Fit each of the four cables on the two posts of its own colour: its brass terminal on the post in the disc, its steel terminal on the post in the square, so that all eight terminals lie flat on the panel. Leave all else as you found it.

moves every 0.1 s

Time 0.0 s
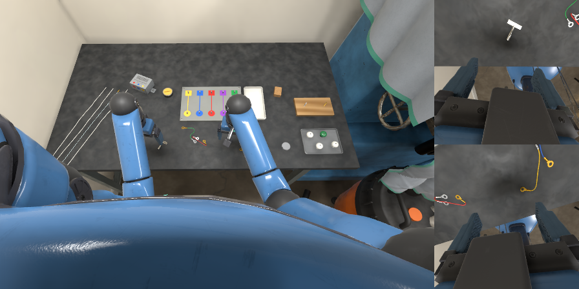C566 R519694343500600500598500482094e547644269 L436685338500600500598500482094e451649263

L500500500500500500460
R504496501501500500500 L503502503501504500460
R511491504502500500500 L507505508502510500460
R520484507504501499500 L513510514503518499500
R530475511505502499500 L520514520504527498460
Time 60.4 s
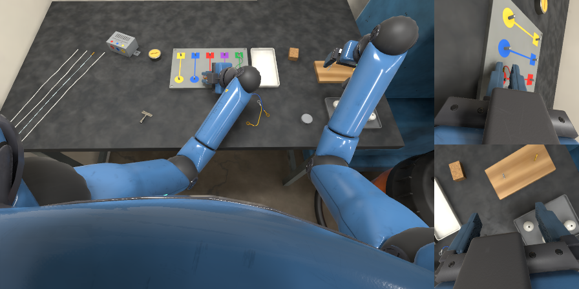C566 R601625373516586549595500469094e574632291 L491651386445561557502432573015e477639291

L504495495
hold
hold
L500491501500500500521
L501484502499503499500
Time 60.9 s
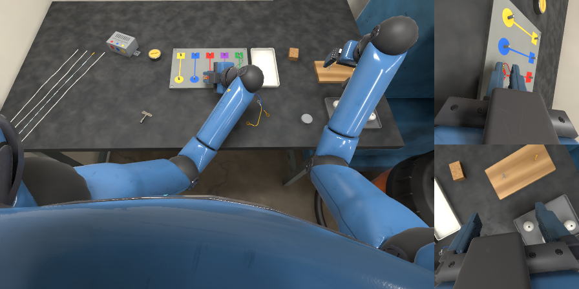C566 R601625373516586549595500469094e574632291 L493648384445561557501432574015e478639292

R500500499 L504486508494513495500
L508492515488524492500
L509497518485530493500
L509500518484533494500
L509501517483533496500
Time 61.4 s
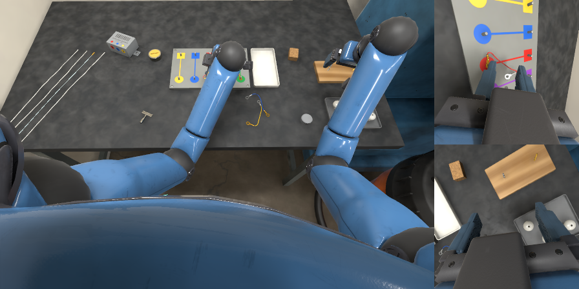C566 R601625373516586549595500469094e574632291 L497644391475576559525446580036e474638298

L509501515482533499500
L508501514482533502500
L506501514482533504500
L505501514484533507500
L504501513485533509500
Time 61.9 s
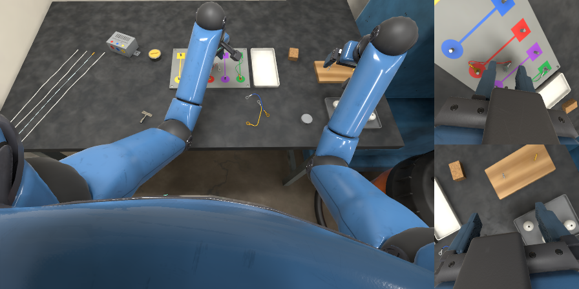C566 R601625373516586549595500469094e574632291 L501645399503594535574474562036e473626315

L503500512487531510500
L502499511490528510500
L501500508493521509500
L500499505496514506500
L500499503499507503500
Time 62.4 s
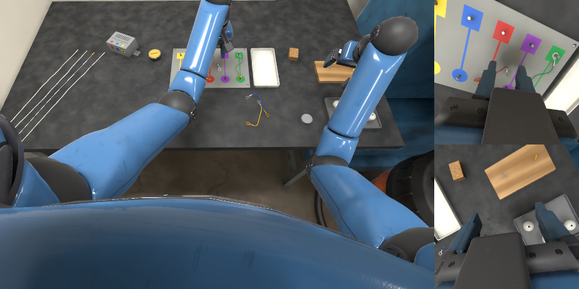C566 R601626373516586549595500469094e574632291 L502645405498599514598499519036e477613326

hold
hold
L499501498504506500497
L498502497508513500493
L497502496513521500500
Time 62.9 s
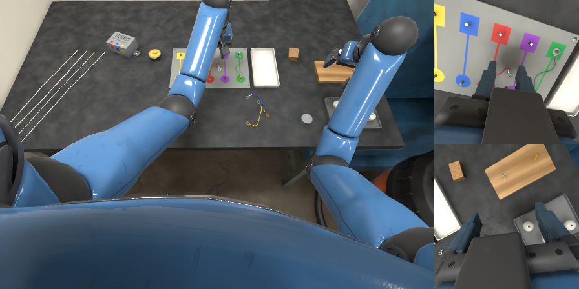C566 R601626373516586549595500469094e574632290 L501646405499598520600500507033e476617323

L496502496518528499490
L497503494520532497500
L498503493519532494494
L498502493518532492500
L499502493516529491500
